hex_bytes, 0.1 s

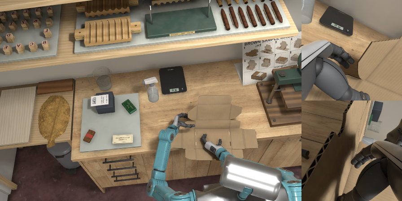R 239 1665 754, 24 54 81, -94 -8 33, 73, tips 9 4 124, 18 92 125, 4 92 125. L 105 1578 839, 88 43 22, 35 -27 -90, 70, tips 15 -4 124, 21 -89 125, 4 -89 125. Base. Camera 1676, -7 84 53, 100 8 0

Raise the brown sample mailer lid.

80080080080080080039C8008008008008008008008008007A37B87687E37F67E044D800800800800800800800800800800800800
